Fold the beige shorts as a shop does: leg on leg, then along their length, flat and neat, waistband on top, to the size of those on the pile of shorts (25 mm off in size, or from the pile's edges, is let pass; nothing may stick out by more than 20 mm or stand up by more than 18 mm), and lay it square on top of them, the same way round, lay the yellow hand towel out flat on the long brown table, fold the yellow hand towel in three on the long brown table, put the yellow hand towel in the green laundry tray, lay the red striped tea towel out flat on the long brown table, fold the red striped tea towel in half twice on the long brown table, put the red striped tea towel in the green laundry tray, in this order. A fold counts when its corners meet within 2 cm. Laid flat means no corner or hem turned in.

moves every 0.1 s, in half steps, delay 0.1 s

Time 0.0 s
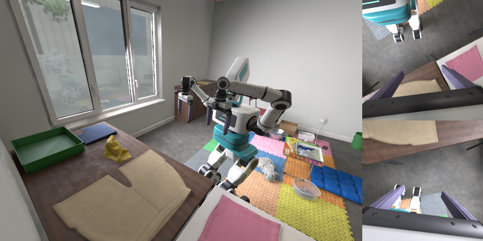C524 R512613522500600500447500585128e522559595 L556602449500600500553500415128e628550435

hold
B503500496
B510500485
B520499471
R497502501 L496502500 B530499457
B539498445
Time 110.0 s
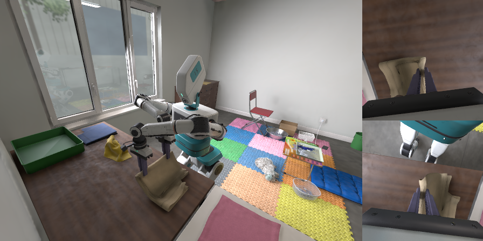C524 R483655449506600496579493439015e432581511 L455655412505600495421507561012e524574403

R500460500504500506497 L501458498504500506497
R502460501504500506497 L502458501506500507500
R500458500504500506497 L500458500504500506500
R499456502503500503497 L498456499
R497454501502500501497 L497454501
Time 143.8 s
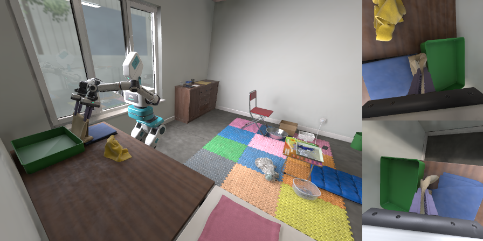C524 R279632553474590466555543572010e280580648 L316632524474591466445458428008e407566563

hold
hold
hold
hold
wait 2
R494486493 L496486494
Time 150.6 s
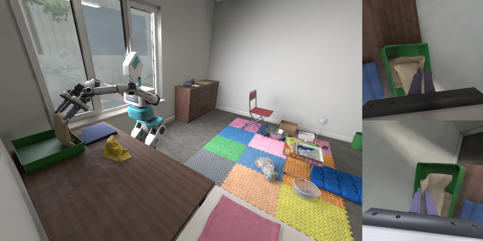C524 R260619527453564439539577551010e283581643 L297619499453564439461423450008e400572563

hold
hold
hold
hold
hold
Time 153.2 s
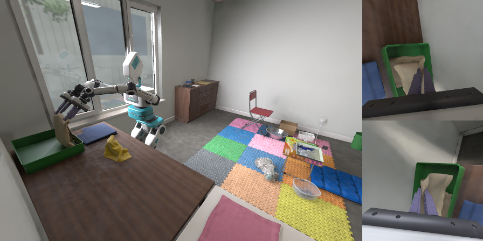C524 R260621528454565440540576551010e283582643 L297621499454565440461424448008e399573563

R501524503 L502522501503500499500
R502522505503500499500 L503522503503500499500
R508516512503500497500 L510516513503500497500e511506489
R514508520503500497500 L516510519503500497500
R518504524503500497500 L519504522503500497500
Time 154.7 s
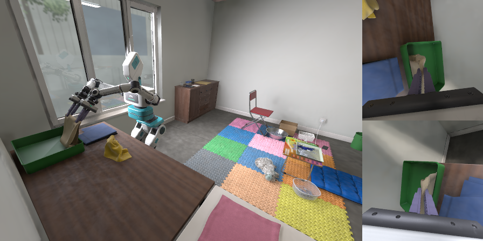C524 R270631541458572445544569557010e278581651 L307631513458572445456431443008e409567561

R515510521501500498500 L516510519
R514508520501500498500 L515508521501500498500
R514508520503500499500 L515508521503500497500
R515508521503500499500 L516508519
R515510521503500499500 L516508519
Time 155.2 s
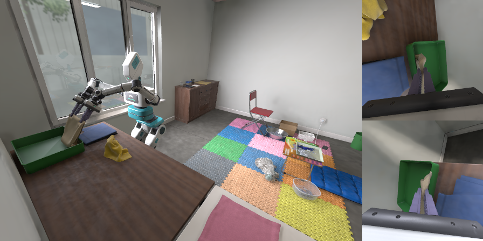C524 R275633547459574446545568558010e276580654 L312633519459574447455432442008e413565561

R514512518 L514510518501500498500
R512514518503500499500 L513514516501500496500
R511514515503500497500 L511516515503500497500
R511514515 L511514517
R512514518 L512514518503500499500
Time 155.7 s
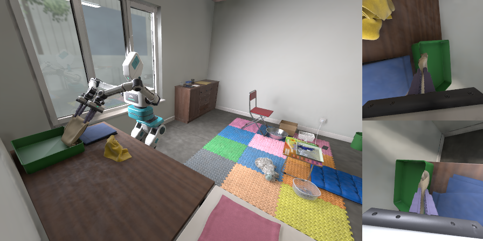C524 R278637552460575447546566559010e275581656 L315637523460575447454434441008e414564561

R512514518503500499500 L513514516
R511514515 L513514516503500499500
R511514515503500499500e500494504 L511512515
R506508511 L507508509501500498500
R503500503
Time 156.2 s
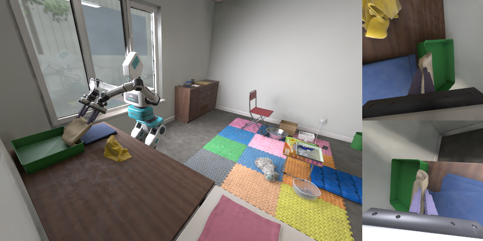C524 R281641556461576449546565561010e275581657 L318640527460576449454435440008e416563561

hold
hold
hold
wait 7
R504510506503500499500 L504510506503500499500
R506520511503500497500 L509520510503500497500
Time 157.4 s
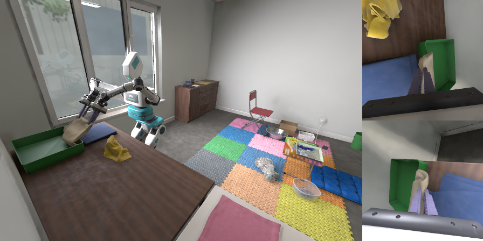C524 R282641556461577449546564561010e275580658 L319641528461576449453436440008e416563561

R508526512504500495500 L508524512504500495500
R508524512504502495500 L508524512506500496500
R508526512506502496500 L508524512506500496500
R510526513506500496500 L509524510506500496500
R508524512505500498500 L508526512506500496500
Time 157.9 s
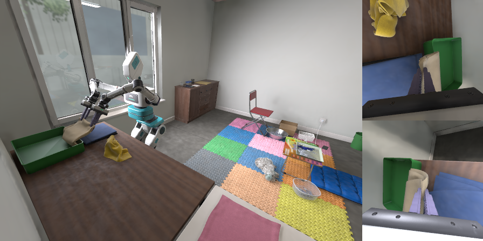C524 R284648559463580453549560563010e274583657 L321648531463580453451440437008e415565560

R508524512503500497500 L510524513
R511522515503500497500 L512522513503500497500e501510492
R511518517503500497500 L512520518503500497500e505522481
R511516515 L509524527503502497500e514566452
R511516515503500499500 L511516517503500499500e524606432
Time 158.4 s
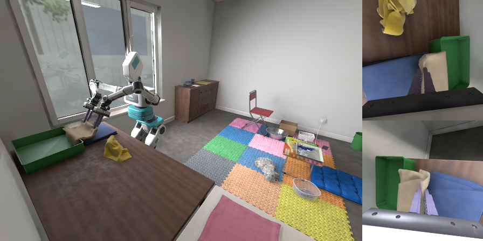C524 R287654563466582455551557565010e273584657 L324654535466583456449444435008e416568557

R513516516503500499500 L515512506e522590448
R513516516503500499500 L514512508e512552475
R511516517503500499500 L511516515501500498500e506542483
R511516517 L512518518e505550482
R514512518501500498500 L514514518e506554483
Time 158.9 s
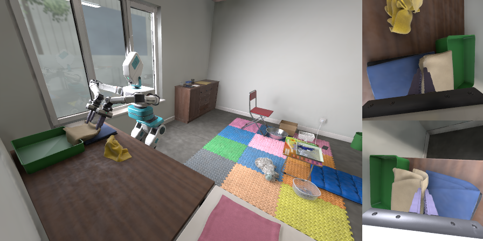C524 R290658567466584457551555566010e272586658 L327658539466584457449445434008e420588546

R515510521 L516510519501500498500e508554486
R515508521503500499500 L515510521e504552489
R514508520 L516510519503498499500e505546491
R515508521 L516508519e505546493
R515510521501500498500 L515508521501500498500e501544496
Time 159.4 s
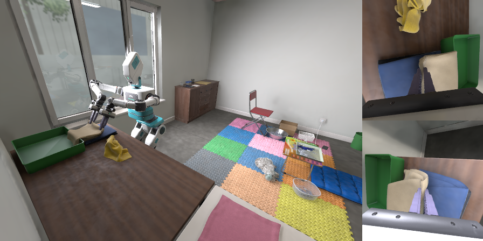C524 R294661573467584457551554567010e272586659 L331661544467584458449447433008e422602542

R515508521e498500506 L515510521e501544498
R515508521503500499500e500494500 L515510521501500498500e501544498
R515506521 L518506520e502544501
R517508522 L517508522e502542501
R517506522 L517506522e499542504
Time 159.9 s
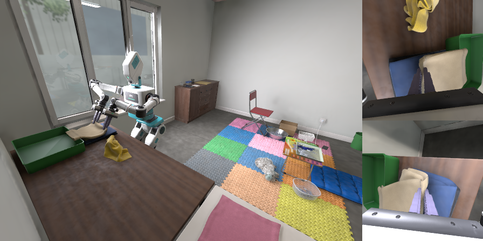C524 R298663579468585458552553567010e271585660 L336663550468585458448447433008e422615542

R517506524 L517506522e499542504
R517502522 L517504522e498538506
R515504521 L515506521e498538506
R510502513 L510502513e496522505
hold
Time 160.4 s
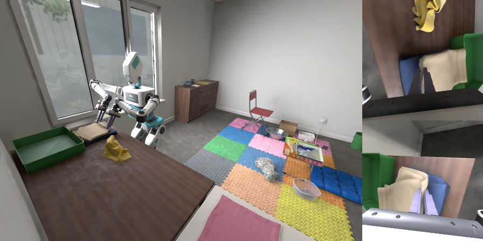C524 R303665584468585458552553567010e271586661 L340665556467585458448447433008e422626543

hold
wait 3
R499502502 L499502502
hold
L502502501
hold
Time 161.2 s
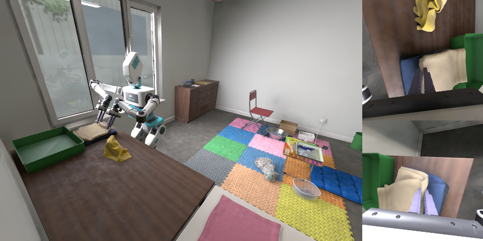C524 R303665585468585458552553567010e271586661 L340665556468585458448447433008e422627543

R500500500
R502500501
R506502507503500499500 L504502506503500499500
R510502513503500497500 L510504513506500496500
R511502515504500495500 L511504515506500496500e496514505
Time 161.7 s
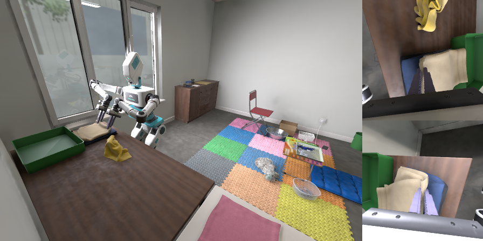C524 R304666585469586459552551568010e271586661 L341665557468585459448448432008e422627543

R509504514506500496500 L511504515504500495500e496518505
R511504515505500498500 L511504515504500495500e497514503
R509504514505500498500 L511504515506500496500e497512503
R507502509
L503502503
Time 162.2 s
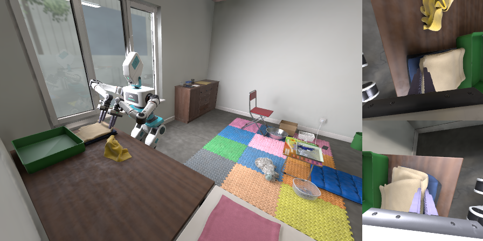C524 R307666589471588463554547570010e271586661 L344666561471588463446453430008e421631544

hold
hold
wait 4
R504502506503500497500 L506502507503500497500
R508502512507500494500 L510502513507500494500
R509502514507500494500 L509502514509500493500
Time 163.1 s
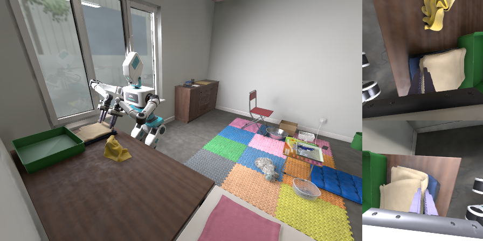C524 R308667590473589464554545571010e271586661 L345667562472589464445454430008e421631544

R509502514507500494500 L509502514509500493500
R511502515508500495500 L512504513507500494500e493512506
R510502513508502495505 L512504513507500494510
R505502508506500496500 L507504509506500496506
R502500505503500497519 L503502503506498496521
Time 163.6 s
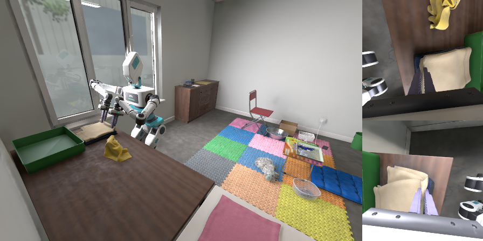C524 R310667593477593470557538573011e271586661 L347667565476592470443462427008e420632545

R502498501503500497500
R503498499503500499516 L500498500503500499530
R500500500503500499500 L502498501503500499500
L502500501501500496500
R500500500501500498500 L500500500501500498500
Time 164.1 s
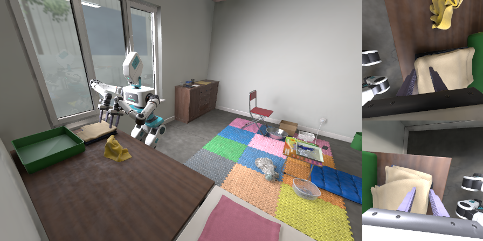C524 R310667594479594473557535574045e271586662 L348667565479594473443465425045e420632545

hold
hold
hold
R507490509503500497505 L507490509503500497505
R514478518506500496500 L512480518507500494500e489498502
R511470515508500495500 L509472514509500493500e487486499
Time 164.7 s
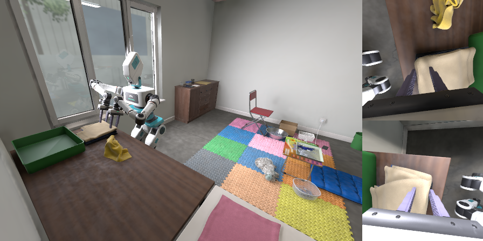C524 R311666595480595474558533575045e271585662 L348666566480594474442467425045e419632545

R504468506512500492500 L504468506509500493500e491472495
R501464503512500492500 L502464501510500491500e492462493
R501462503510500491500 L501462503512500492500e491458495
R497458497507500492500 L498456499508500495500e494452493
R494452489506500496500 L493450491506500496500e493448495
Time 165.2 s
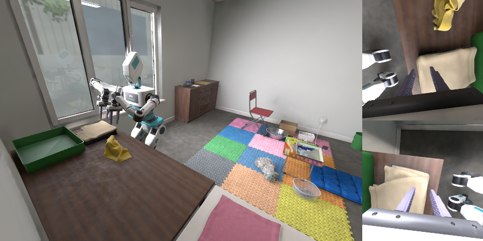C524 R313657597487598483560521577050e271582664 L350657568487598483440479423050e416624544

R492448488505500498500 L492448488506500496500e489450500
R492448488505500498500 L490446487505500498500e492450499
R490448487505500498500e511484498 L490448487503500497500e493450502
R492452488506500496500e510482495 L492452488503500497500e492452503
R495468492 L496470494e499466502
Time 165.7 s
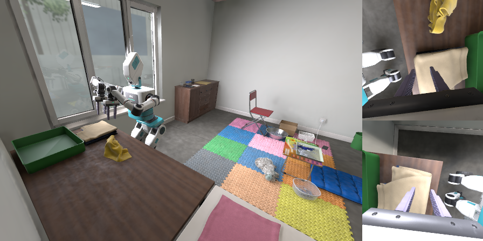C524 R310643594491599488560515578050e274578664 L347643565491599488440485422050e414610544

L499492497e502488501
L501500498500500500500e500502500
hold
hold
hold
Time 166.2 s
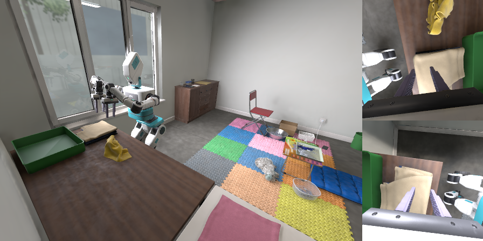C524 R310639593492599489560513579050e275576663 L347639565491599489439486422050e414606544

R500500500
L498502499
hold
hold
hold
R486510471500500500497 L486510471500500500497e507488498
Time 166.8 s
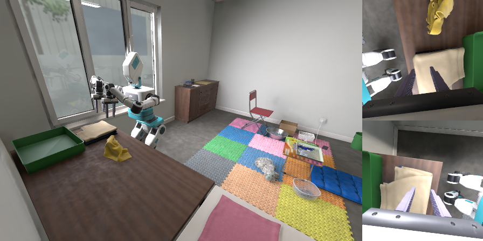C524 R310639593492599489560513579050e275576663 L347639564491599489440486422050e414606544

R473522442500500500497 L470520444500500500497e509472499
R469528430 L464526432e511466500
R468524432497500501497 L465524435499500502497e506468502
R468522432497500501497 L464522437e498470506
R468524432497500501497 L462522436499500502497e486482508
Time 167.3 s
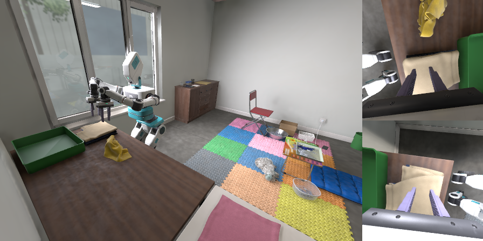C524 R303644579492599490561513579046e277579654 L340644551492599489440487421043e415600544

R468524432497500501497 L463522434
R468524432499500502497 L463524434499500502497
R468524432499500502497 L463526434
R468524432497500501497 L463524434497500501497
R468524432497500501497 L462522436
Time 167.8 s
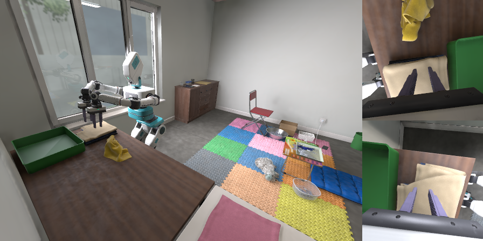C524 R295651561492599490561513579038e283586641 L330651533492599490440487421037e408599547

R468524432497500501497 L462524436497502501497
R471522435497500501497 L465524439
R474520441499500502497 L468520445499500502497
R479522455499500502497 L474522458
R487528473497500501497 L482528474497500501497
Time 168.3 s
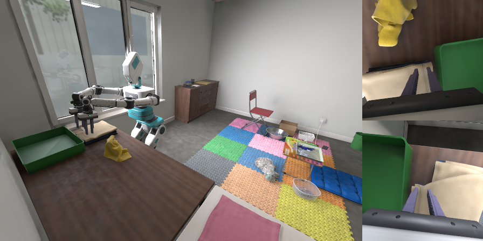C524 R287657543492599490561513578031e295594625 L321657517492599490439488421028e393601556

R489532485497500501497 L489532485
R490532487499500502497 L489534489497500501497
R495530490500500500497 L492532493
R498526495500500500497 L495526496500500500497
R501524498500500500497 L499522497
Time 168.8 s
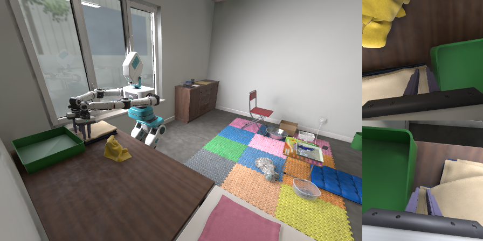C524 R284665538492599490561513578023e301601620 L318665512492599489439487422022e385605562

R500522500497500501497 L498524499500500500497
R500520500497500501497 L498520499
R498516499500500500497 L500516500498500499497
R499522497503500499497 L501522498
R499526497502500501497 L499526497500500500497
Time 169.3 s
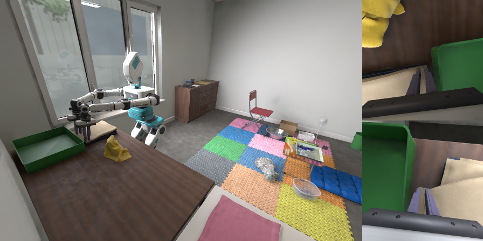C524 R284669539492599488561514578016e299602620 L318669513492599489439486422013e384607562

R497528497500500500497 L499528497
R497528497500500500497 L498528495502500501497
R495528496500500500497
L496526494501500498497
R494526493502502501497
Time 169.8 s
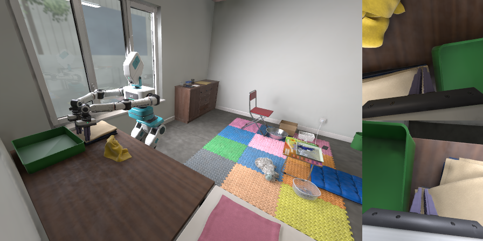C524 R285669539492599489560514579008e299603620 L318669513491599489439486422005e386608561

hold
R494526493499500502497
hold
hold
hold
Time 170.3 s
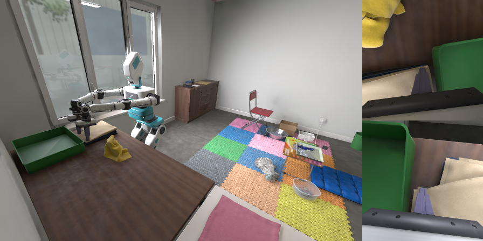C524 R285670539492599489560514579000e299603620 L318670513492599489439487422000e384608562

R493504495 L498504495
R495482496 L497482497
R498462499 L499462497
R502448505499498502510 L502448505
R502460518501488503506 L511462515498512499500
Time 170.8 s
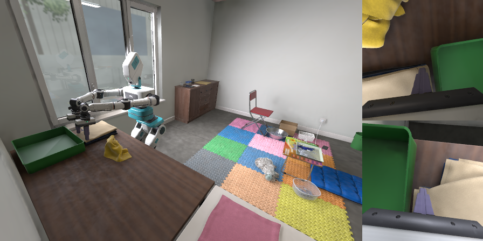C524 R284666539492599489560513579000e299601621 L318666513492599490439487422000e385605562

R499478530503478503508 L518480524499524497500
R497484535503472503500 L523488528501528496500
R497484535501470503509 L523488530501528496500
R499486536504472501500 L525488531501530496500
R499484536504472501503 L525488531501530496500
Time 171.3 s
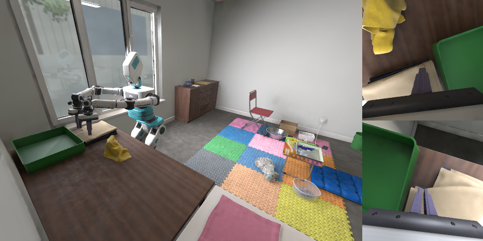C524 R284658546491599488543514589008e290594629 L322659519492599490425488435000e397603553

R499484536504472501500e474480533 L523488530501528496500
R497484535503472503503 L523488530502528494500
R497484535503470503500 L523488530502528494500
R499486536504470501503 L523488530500528496500
R499486536504472501500 L523488530500530496500
